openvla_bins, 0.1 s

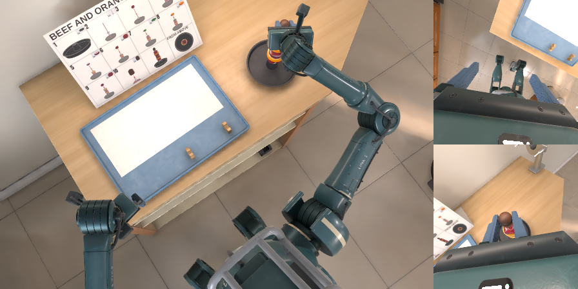R 187 -329 1146, -1 -58 82, 100 -2 0, 26. L -221 180 970, 0 23 97, 69 -71 17, 110. Base. Camera 2153, 0 -23 -97

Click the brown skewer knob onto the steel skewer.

128 129 131 128 128 128 40 128 128 128 128 128 128 255 128 128 128
